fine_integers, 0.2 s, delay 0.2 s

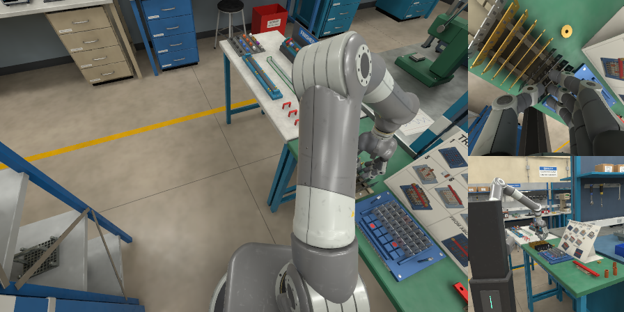R 503 -285 121, -7 -13 -99, -40 -91 15, 4, tips 0 -15 176, 30 13 178, 0 13 178, -30 12 178. Base. Camera 13 164 815, 58 5 -81, 9 -100 0
50278,-28452,12087,29358,-6206,-647,411,0,-1471,17591,3035,1300,17811,0,1270,17827,-3034,1242,17778,0,0,0

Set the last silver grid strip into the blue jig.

60923,-24264,12007,27084,-13049,-1066,445,0,-1511,17622,3034,1311,17806,0,1244,17824,-3034,1254,17774,-14,0,1
